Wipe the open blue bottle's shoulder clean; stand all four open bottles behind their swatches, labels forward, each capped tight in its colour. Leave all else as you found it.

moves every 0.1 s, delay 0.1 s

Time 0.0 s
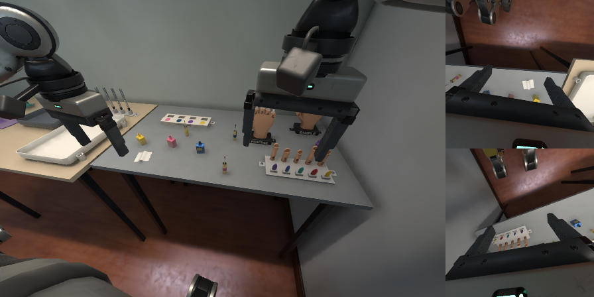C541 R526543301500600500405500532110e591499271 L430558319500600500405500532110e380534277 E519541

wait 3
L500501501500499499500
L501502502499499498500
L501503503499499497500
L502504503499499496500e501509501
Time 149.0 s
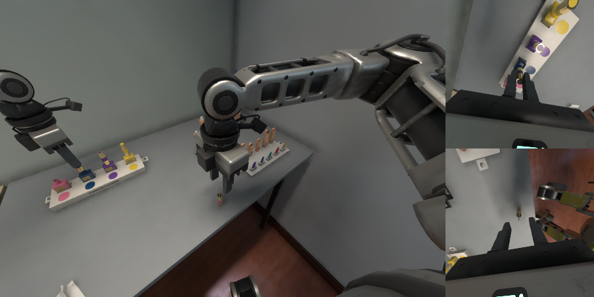C540 R499575306500600500563500423038e570516319 L393579325500600501583501444013e382525254 E484541

L500502500
L499498500
L499497500
L500497500
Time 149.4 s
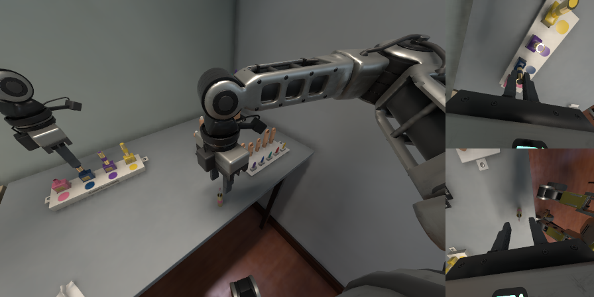C541 R500575306500600500563500423038e571516319 L393578325500600500583500444013e383525254 E484541

L500500500
L500504500
L500506500
L500506500
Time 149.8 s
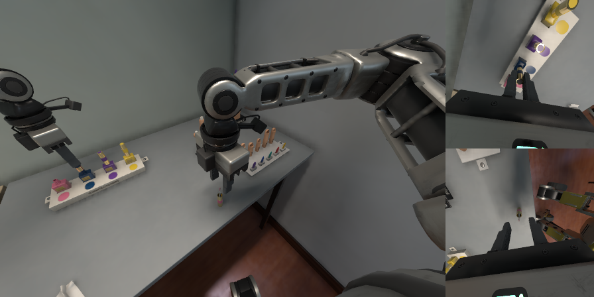C541 R499575306500600500563500423038e571516319 L393579325500600500583500444013e382525254 E484541

L500506500
hold
hold
L500502500
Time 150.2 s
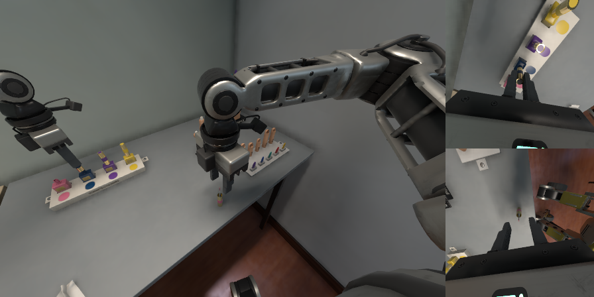C540 R499575306500600500563500423038e570516319 L393579326500600501583501444013e382525254 E484541

L500498501
L500497501
L500496500
L500500500
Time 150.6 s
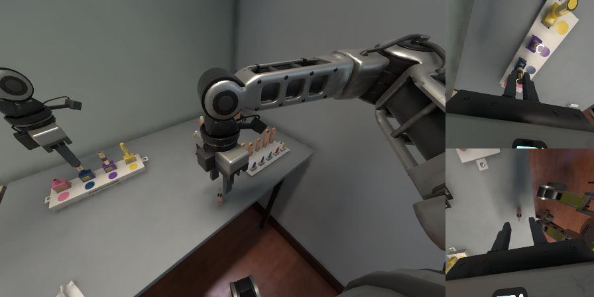C541 R500575306500600500563500423038e571516319 L393578325500600500583500444013e383525254 E484541

L500504500
L500507500
L500506500
L500504500
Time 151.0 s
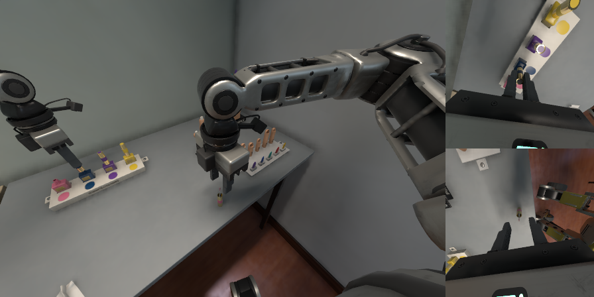C541 R499575306500600500563500423038e571516319 L393580325500600500583500444013e383526254 E484541

hold
L500500500
hold
hold
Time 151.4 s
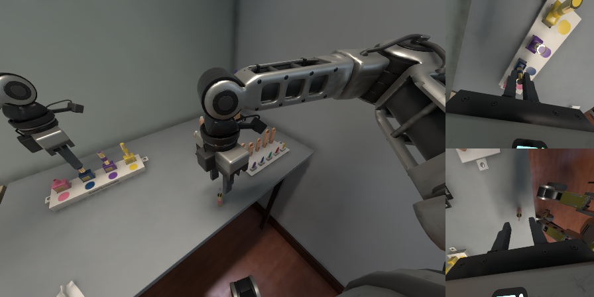C541 R499575306500600500563500423038e571516319 L393580325500600500583500444013e383526254 E484541

hold
L500502500
L500503500500503500500
L500503500500518500500
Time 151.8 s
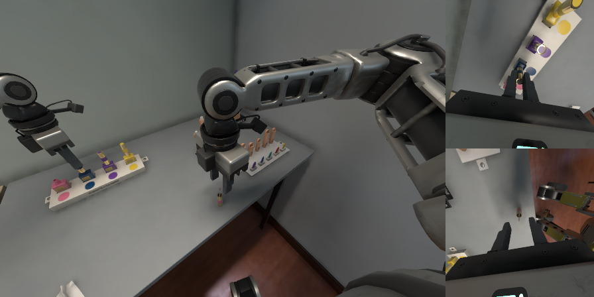C541 R499575306500600500563500423038e571516319 L393580326500600500583500444013e383526254 E484541

L500502500500535500500
L500502500500549500500e500499500
L500502500500558500500
L500502500500561500500
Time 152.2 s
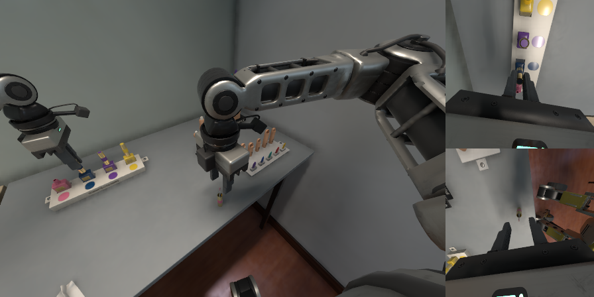C541 R499575306500600500563500423038e570516319 L393581326500600500541500409013e382526254 E484541

L500502500500561500500
L500502500500562500500e500502501
L500502500499562500500
L500502500499561500500e501499502
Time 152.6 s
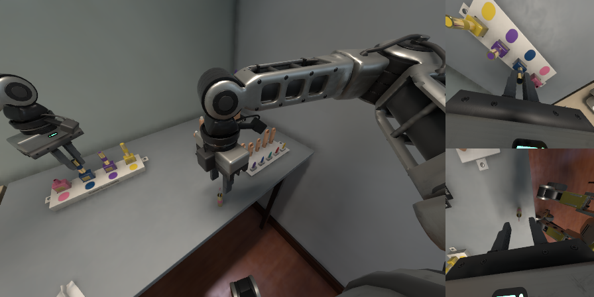C540 R499575306500600500563500423038e570516319 L393581326500600500445500417013e382527254 E484541

L500502500500561500500
L500502500500562500500
L500502500499562500500
L500502500500561500500e500501500
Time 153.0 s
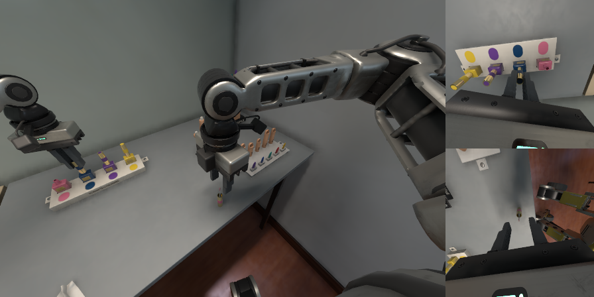C541 R499575306500600500563500423038e571516319 L393581326500600500400500491013e382528254 E484541

L500502500500561500500
L500502500500561500500
L500502500500561500500e500498499
L500502500500561500500
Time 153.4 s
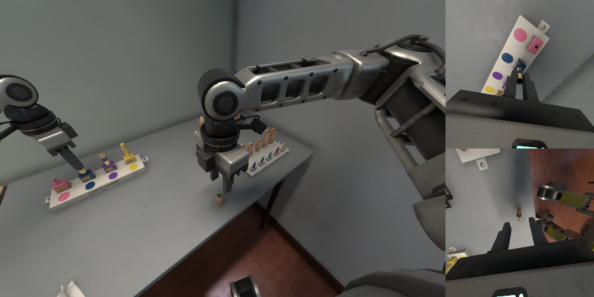C540 R499575306500600500563500423038e571516319 L393581326500600500430500572013e382528254 E484541

L500502500500561501500
L500502500500562501500
L500502500500562500500
L500502500500561500500e500501500
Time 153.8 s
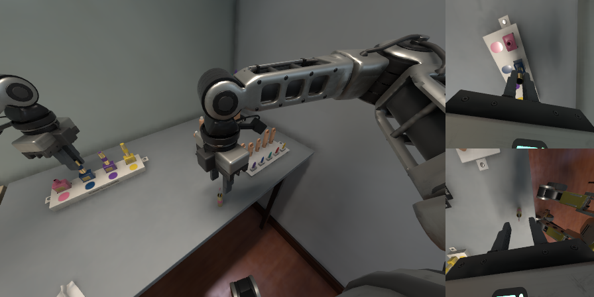C541 R499575306500600500563500423038e571516319 L393581326500600500501500600013e382528254 E484541

L500502500500561500500
L500502500500561500500
L500502500500560500500e500499499
L500502500500555500500
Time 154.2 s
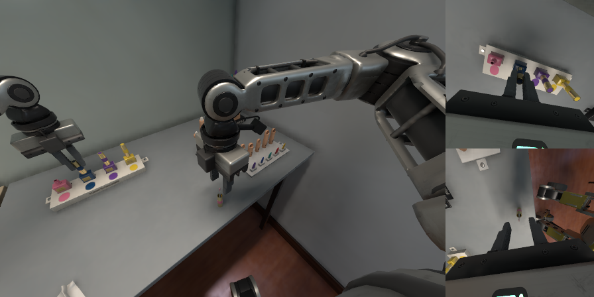C541 R499576306500600500563500423038e570516319 L393582326500600500578500562013e383529255 E484541

L500502500500546500512
L500502500501527500500
L500501500501507500500
L500500500500487500500
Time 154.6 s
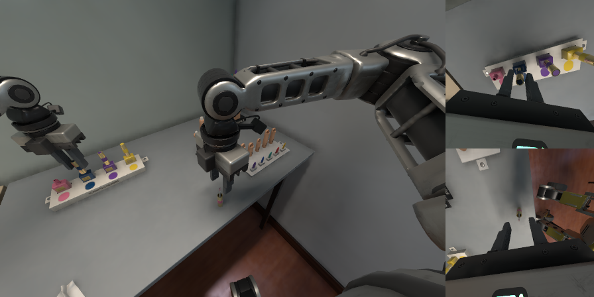C541 R500575306500600500563500423038e571516319 L393582326500600500599500513025e383529254 E484541

L500500500500472500500
L500499500500457500500e500496499
L500499500500447500500
L500499500500443500500
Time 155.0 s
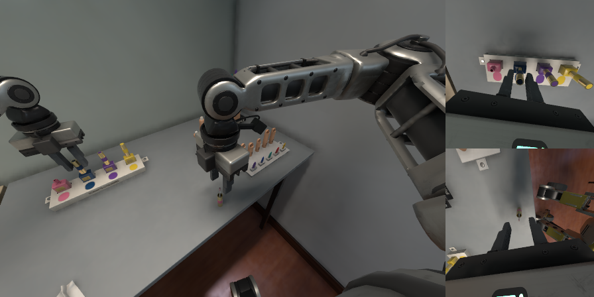C541 R500575306500600500563500423038e571516319 L393582325500600500582500557025e382529254 E484541

L500501500500442500500
L500501500500442500500e500500500
L500500500500442500500
L500499500500442500500
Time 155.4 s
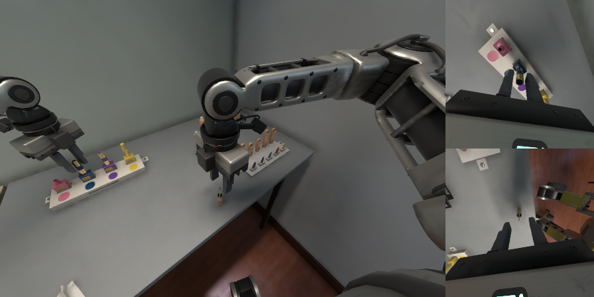C541 R499575306500600500563500423038e571516319 L393582326500600500512500599025e382529254 E484541

L500500500500442500500e500499499
L500500500500442500500
L500500500500442500500e500498499
L500500500500442499500
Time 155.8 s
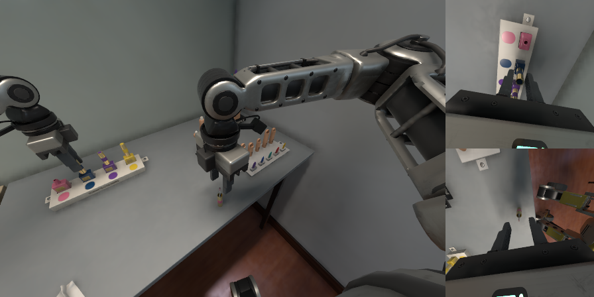C541 R500575306500600500563500423038e571516319 L393582325500600500426500567025e382528254 E484541

L500500500500442499500
L500500500500442500500e500496499
L500500500500442500500
L500499500500443500500
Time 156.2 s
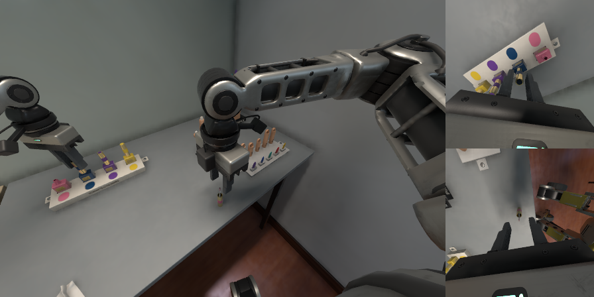C541 R500575306500600500563500423038e571516319 L393582326500600500400500500025e383528254 E484541

L499500500500442500500
L499500500500442500500
L500500500500442500500e500498499
L500500500500442500500
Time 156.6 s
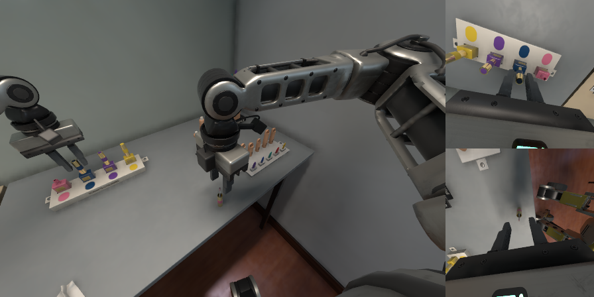C541 R499575306500600500563500423038e571516319 L393582326500600500434500425025e382528254 E484541

L501500500500444500500
L500500500500452499500
L500500500500462500475e500497499
L500500500500478500500
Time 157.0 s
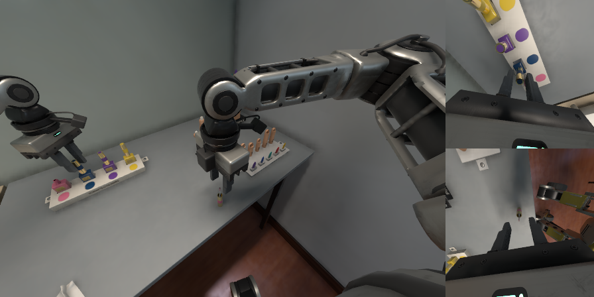C541 R500575306500600500563500423038e571516319 L393582326500600500503500400024e383528254 E484541

hold
hold
L501500500500503500500
L501500500500514500500
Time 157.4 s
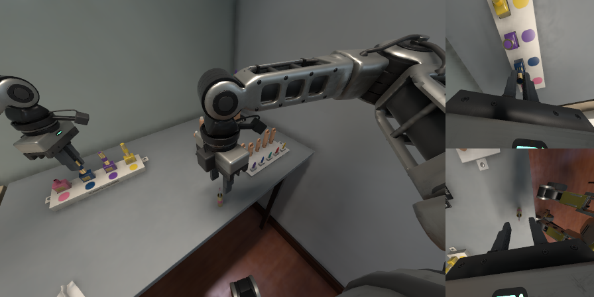C541 R500575306500600500563500423038e571516319 L393582325500600500514500401013e383527254 E484541

L501500500500528500500
L501500500500543500500
L500500500500553500500
L500500500500558499500e500499500
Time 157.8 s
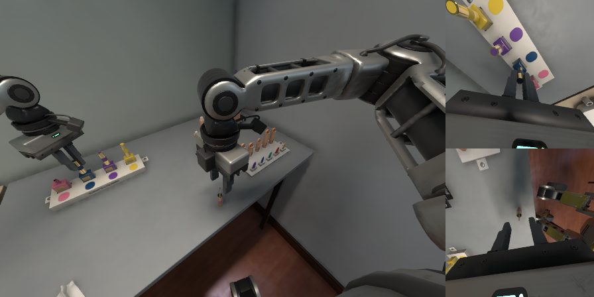C541 R500575306500600500563500423038e571516319 L393582326499600500469500405013e383528254 E484541

L500501500500558499500
L501501499500558500500
L500501499500558500500
L500501499500558500500e500499501
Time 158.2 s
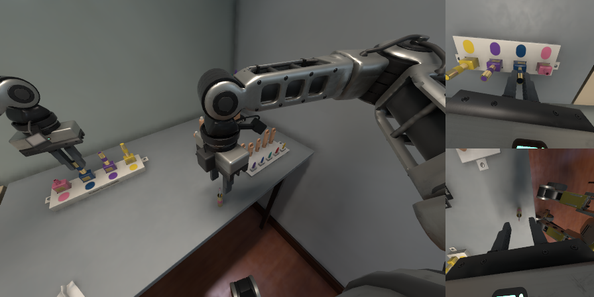C541 R500575306500600500563500423038e571516319 L393582326500600500408500461013e383528254 E484541

L500501499499558500500
L500501499499558500500
L499501499500558500500
L499501499500558500500e500499501
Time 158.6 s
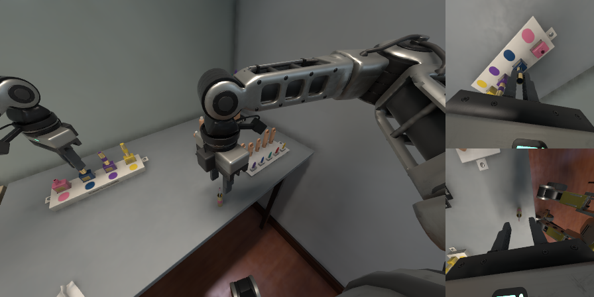C541 R499575306500600500563500423038e571516319 L393582326500600500410499543013e382528254 E484541

L499501499499557500500
L499501499499557500500
L499502500500558500500
L499502500500558500500e500500500
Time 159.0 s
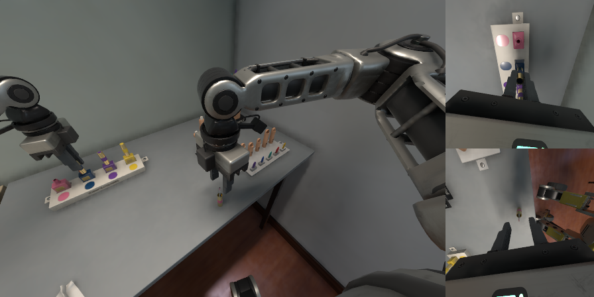C541 R499575306500600500563500423038e570516319 L394582326500600500482500598013e382529254 E484541

L499502500500558500500
L499502500500558500500
L499502500500558501500
L499502500500558501500e500498499
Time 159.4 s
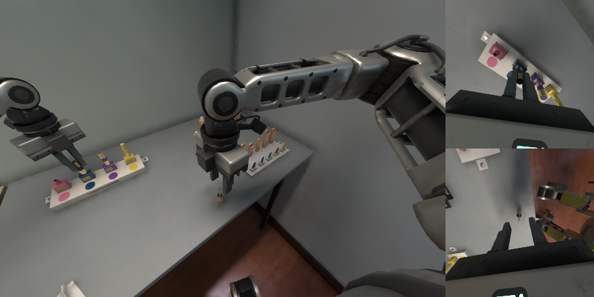C540 R499575306500600500563500423038e570516319 L393582326500600500553500585013e382529254 E484541

L499502500500556500500
L499502501500549500500
L499502500500539501500
L500502500500523501500
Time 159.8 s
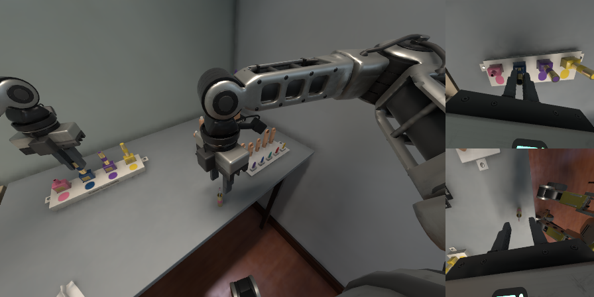C541 R499575306500600500563500423038e570516319 L393582326500600500598500520013e382529254 E484541

hold
hold
hold
L499502499499501500517
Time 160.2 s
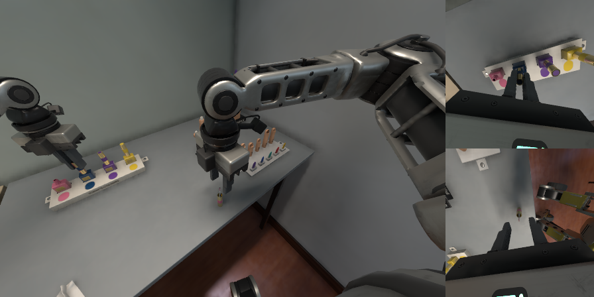C541 R499575306500600500563500423038e570516319 L393582326500600501599500513013e382529254 E484541

hold
L500501500
hold
R500503501 L501495501
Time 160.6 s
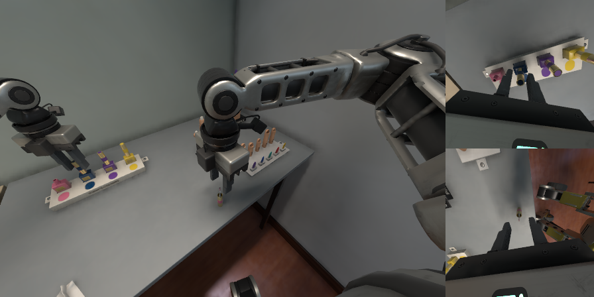C541 R499575306500600500563500423038e571516319 L393583325500600500599500513030e382529254 E484541

R499508501 L500487500500499500500
R498517501 L500477500500494500500
R498526500 L500470500500485500500
R499531500 L501471501500473500500e502486500
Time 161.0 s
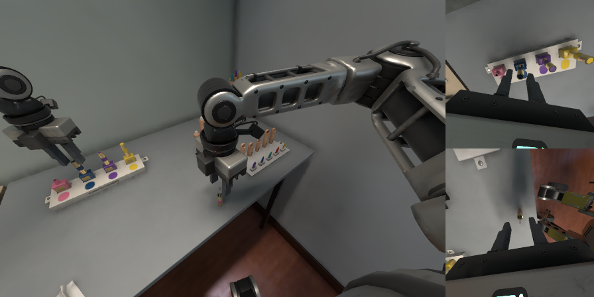C541 R499580306500600500563500423038e570518319 L393576325500600500598500519030e383528254 E484541

R500530500 L500476501500461500500e502487500
R500524500 L500482500500453500500e502490502
R500515500 L500486500500451500500e502492502
R500507500500500500462 L500489500500457500500
